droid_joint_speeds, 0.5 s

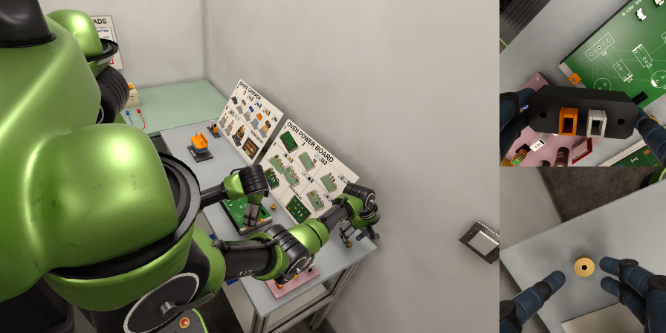R joints -11 41 50 -19 -59 -147, 750 -126 52, -4 1 -100, -95 30 4, 35, tips 0 -27 145, 12 26 147, -12 26 147. L joints -27 2 117 -38 -101 -122, 462 103 102, 0 0 -100, 71 70 0, 95, tips 0 56 145, 12 -56 147, -12 -56 146. Torso joints 674. Base. Camera 95 -411 847, 42 64 -64, 87 -49 7

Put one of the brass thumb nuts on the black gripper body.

[0.00, 0.02, -0.13, -0.03, 0.10, 0.05, 0.72, 0.000, 0.000, 0.000, 0.000, 0.000, 0.000, 0.000, 0.000, 0.000, 0.00, 0.00, 0.00, 0.00, 0.00, 0.00, 0.37, 0.000, 0.000, 0.000, 0.000, 0.000, 0.000, 0.000, 0.000, 0.000, 0.000, 0.000, 0.000, 0.000]
